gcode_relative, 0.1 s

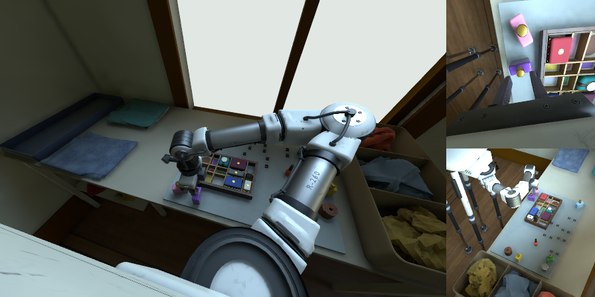R 481 191 113, -1 0 -100, 99 14 -1, 38. Base. Camera 247 21 621, 65 18 -74, 26 -97 0

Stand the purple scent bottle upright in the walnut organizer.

G91 G1 X-0.1 Y-0.1 Z-2.9
